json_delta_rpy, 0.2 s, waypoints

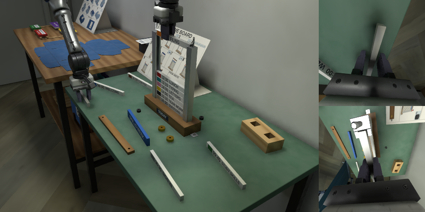R 476 34 1051, 0 1 -100, 100 0 0, 11. L 218 323 734, 0 -1 -100, -100 6 0, 32. Camera -94 -813 1337, 46 73 -50, 85 -53 1

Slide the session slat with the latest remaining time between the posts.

{"right": {"position": {"x": 0.3, "y": -1.2, "z": -23.0}, "rotation": {"roll": -0.3, "pitch": 0.5, "yaw": 0.0}, "grip": 0.00}, "left": {"position": {"x": -0.2, "y": 0.0, "z": 0.7}, "rotation": {"roll": 0.3, "pitch": 0.0, "yaw": 0.0}, "grip": 0.00}}
